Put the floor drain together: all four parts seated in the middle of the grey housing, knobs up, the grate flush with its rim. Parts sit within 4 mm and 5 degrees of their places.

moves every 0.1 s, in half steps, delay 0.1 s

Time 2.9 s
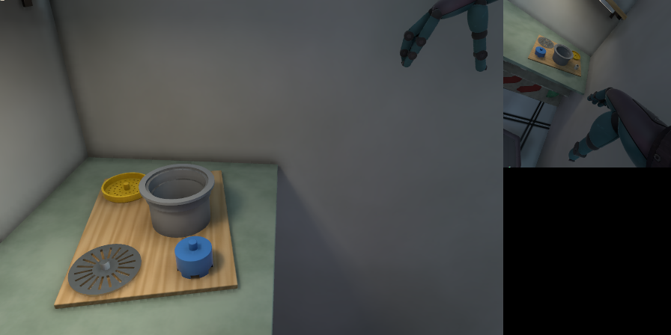C529 R579536409500600500405500530096t515488623i521606624m504606625r487607622l472604602e615411357

hold
B505500500
B518500500
B534500500
B546500500
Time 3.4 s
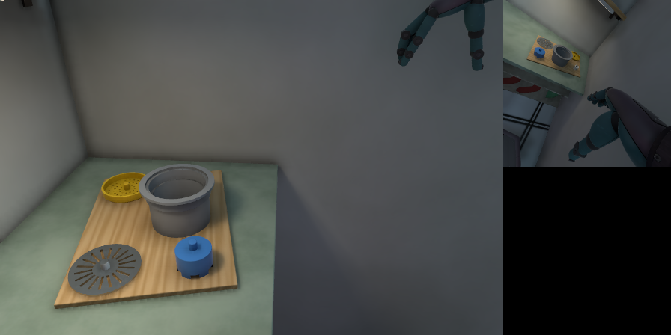C529 R576536410499600500405499530096t515488623i521606624m504606625r487607622l472604602e613411358

B547500499
B539500499
B523500500
hold
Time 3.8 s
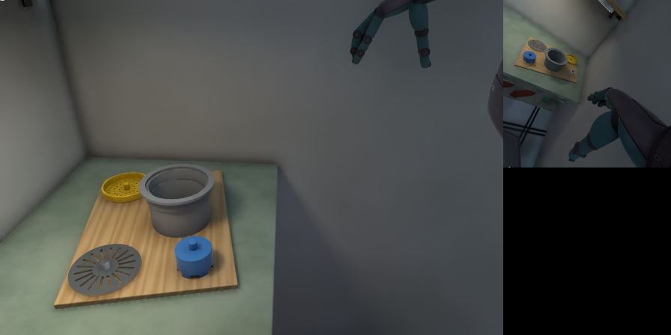C529 R557537417500600500405501530096t515488623i521606624m504606625r487607622l472604602e594411364

hold
hold
hold
hold
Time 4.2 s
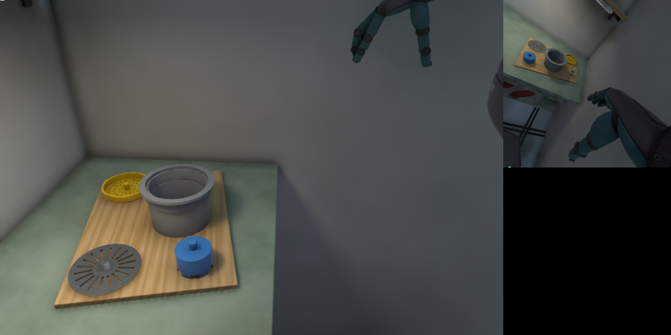C529 R558536416500600500405500530096t515488623i521606624m504606625r487607622l472604602e594411364

hold
hold
hold
hold
Ri499500500m500493500r500499500
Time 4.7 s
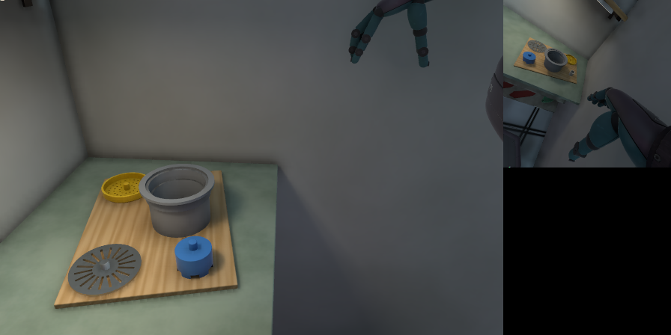C529 R558536416500600500405500530096t515488623i521606624m504606625r487607622l472604602e594411364

Ri497500500m500467494r500480501l501492504
Ri495500500m501445473r501448487l503463506
Ri495500500m502449457r502438457l507439486
Rm502473461r502459447l506447460
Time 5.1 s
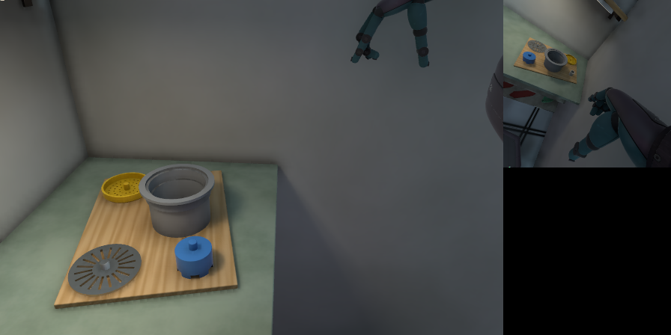C529 R558536416500600500405500530075t515488623i516605624m505552600r488554606l474565607e594411364

Rm501492478r502486461l505474456
Rm500498492r501499488l501496474
Rm500499495r500500498l500500492
Rr500500498l500500498
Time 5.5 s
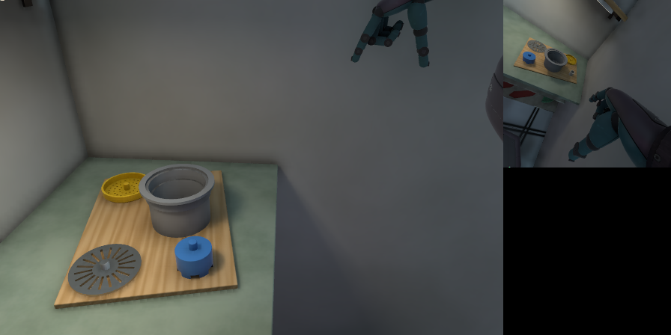C529 R558536416500600500405500530072t515488623i515605624m506543577r490540570l479539564e594411364

Rr500500498l500500498
Rr500500498
Rr500500498l500500498
Rl500500498
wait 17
R473512502t500502501i500496501
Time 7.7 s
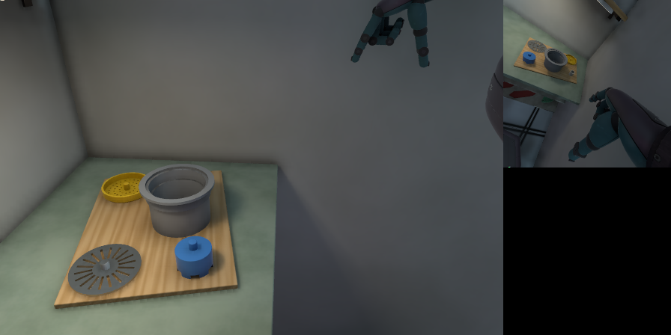C529 R558536416500600500405500530071t515488623i515605624m506543575r490540566l479539560e594411364

R446526504t500512502i500483502
R413540507503500499500t500512501i500483501
R396548511504500500500t500513500i500487500
R385552511505500498500t500508500i500489500
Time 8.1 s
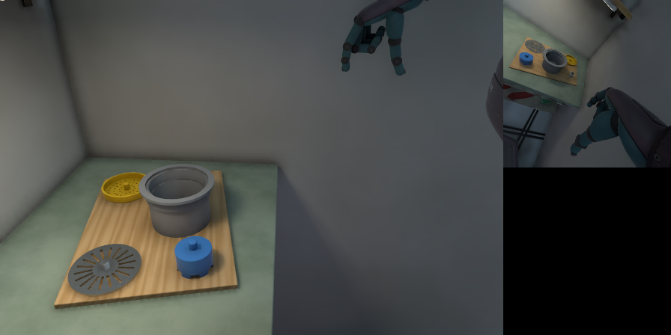C529 R546542417500600501405500530050t515500626i515587625m506543575r490540566l479539560e592414373

R384554508504500500500i500494500
R382554507505500498500t500504498i500495500
R383556505507500499500t500509500i500495500
R383556505507500499500t500511500i500496500
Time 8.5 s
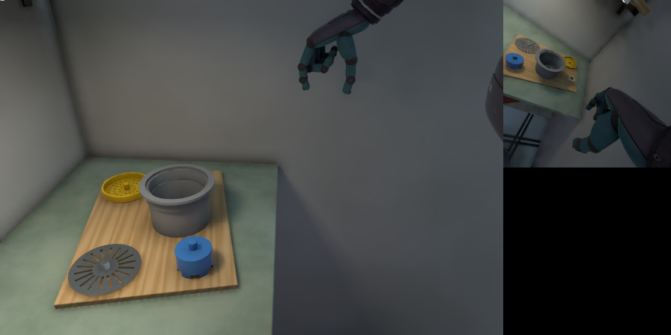C529 R525552419502600503405501530039t515508624i515580625m506543575r490540566l479539560e582420389

R384556508507500499500t500507500i500492499m500500499l500501499
R383556510507500499500t500502500i500499500
R385558511509500499500t500501500i500499500
R386558509t501512499i501490499m500500498r500501498l501500499
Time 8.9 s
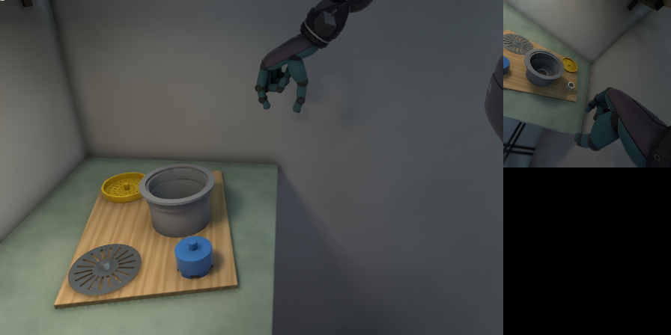C529 R505562420503600506405501530030t515514625i515576625m506543574r490540566l478539559e560429392

R388560510509500499500t500502500i500501500m500500501r500501500l501500500
R388560510r500500501
R388564508507500499500i499507501
R390566508
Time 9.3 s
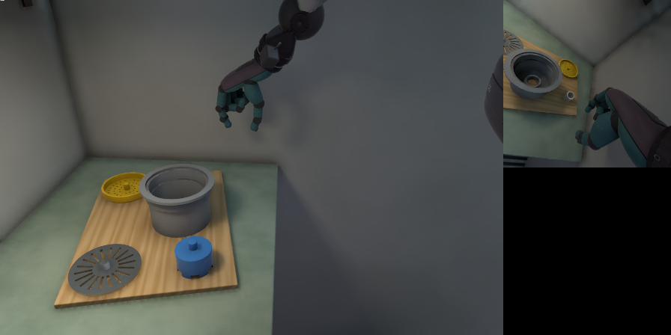C529 R488571422504599509405501530026t515518625i515576625m506543574r490540566l479539559e545438391

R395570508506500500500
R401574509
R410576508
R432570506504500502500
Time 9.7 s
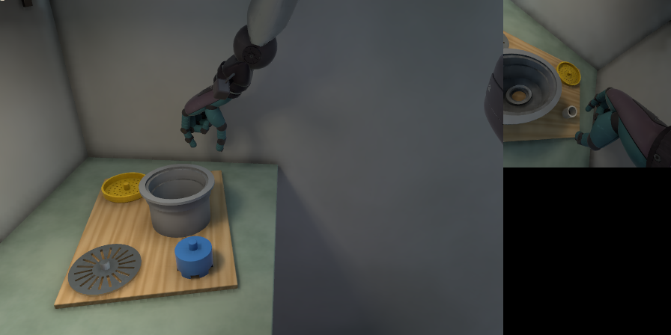C529 R470584423504599512405501530029t515517625i515577626m506543575r490540566l479539559e530452388

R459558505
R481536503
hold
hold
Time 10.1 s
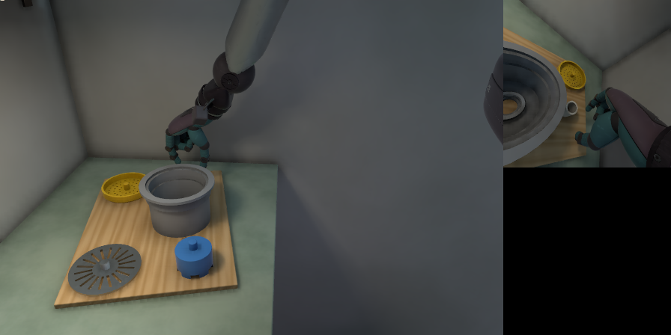C529 R462594424504599513405500530029t515517625i515577626m506543575r490540566l479539559e522464387

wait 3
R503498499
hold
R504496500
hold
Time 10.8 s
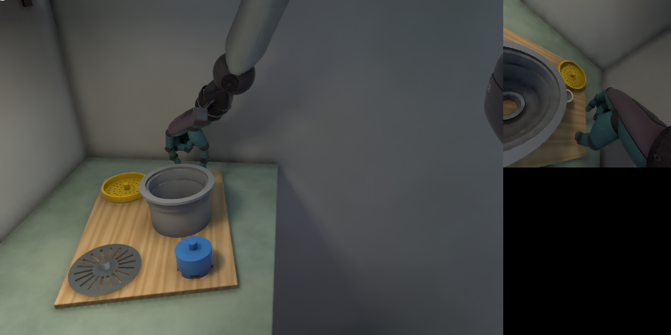C529 R462594424504599513405500530029t515517625i515577626m506543575r490540566l479539559e522464387

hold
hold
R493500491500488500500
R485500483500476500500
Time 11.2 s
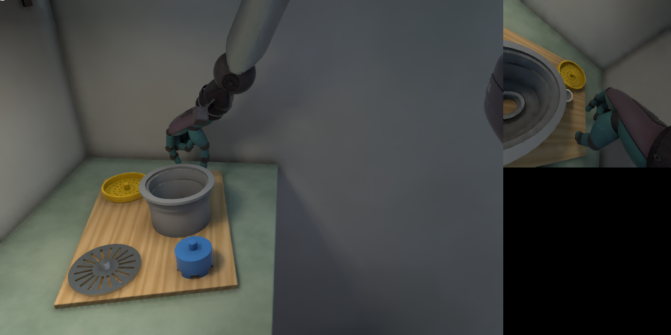C529 R462593423504599513404500529029t515517625i515577626m506543575r490540566l479539559e522464388

R482500482500468500500
R483498484500464500500
R485498485500464500500
R486498486500462500500
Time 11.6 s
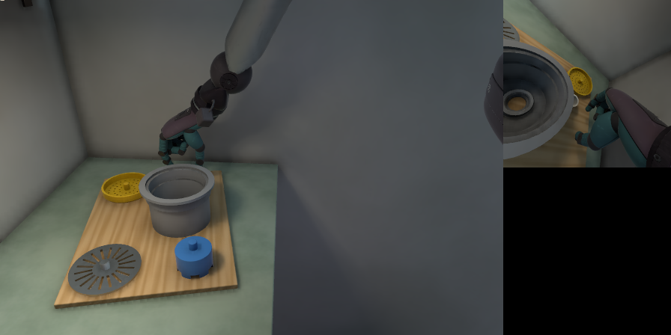C529 R459594420502599514400500509029t515517625i515577626m506543575r490540566l479539559e529466399

R487498484498464499500
R488498486497464501500
R488498488499464502500
R488498488499464502500
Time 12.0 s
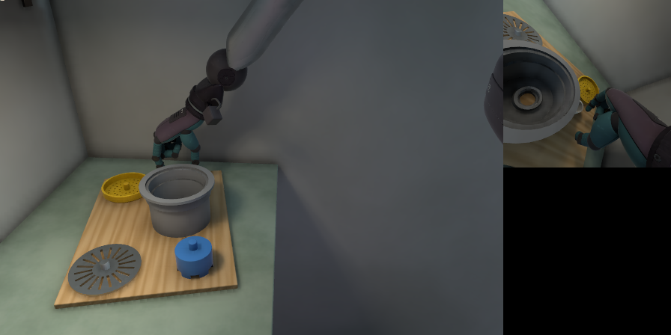C529 R456594418500599514401501489029t515517625i515577626m506543575r490540566l479539559e538472411

R486496488499462502500
R486496486499462502500
R486496486499464502500
R485498483499464502500
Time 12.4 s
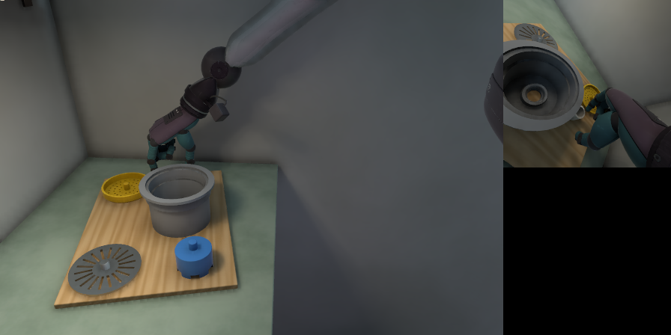C529 R453593416495599513406500465029t515517625i515577626m506543575r490540566l479539559e553491426

R484500482499464502500
R482500480498466499500
R486500486500478500500
R493498491500488500500
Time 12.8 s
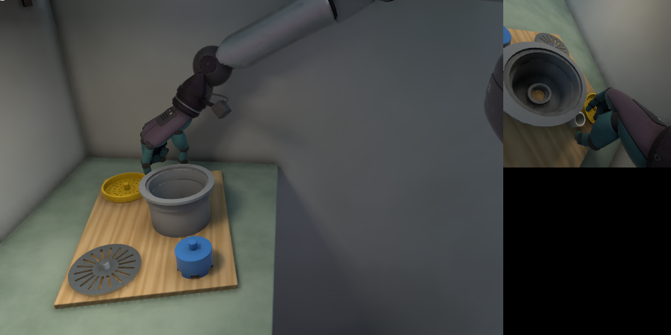C529 R451594413493599512414500449029t515517625i515577626m506543575r490540566l479539559e555501427

hold
hold
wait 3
R502500496
hold
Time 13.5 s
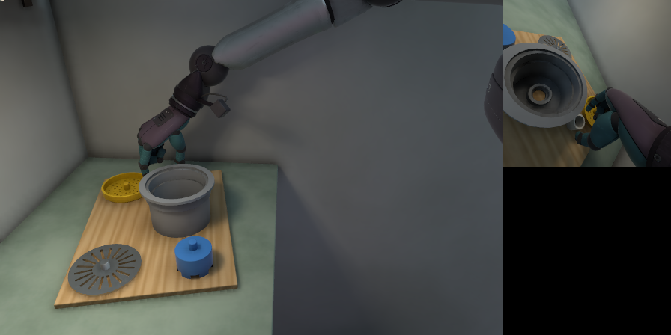C529 R450594413493599512416500446029t515517625i515577626m506543575r490540566l479539559e555503427

hold
R501498498
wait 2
R501510498e501514498
R502520501t500504500i500495500e499524497
